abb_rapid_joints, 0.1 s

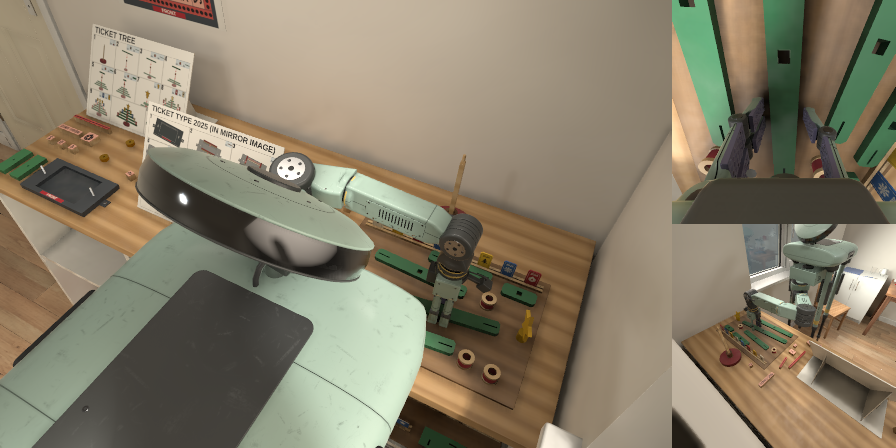R joints -42 101 84 133 78 87 -8, 540 -149 29, 0 0 -100, 99 12 0, 50. Torso joints 576. Base. Camera -133 -242 986, 60 33 -73, 48 -88 0
MoveAbsJ [-42.5,101.3,84.1,132.9,77.8,86.5,-7.6], vmax, fine, tool0;
g_MoveTo 50.1;
Set_torso [575.9];
Set_base [0.0,0.0,0.0];

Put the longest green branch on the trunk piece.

g_MoveTo 20.2;
Set_base [-0.1,0.1,0.0];
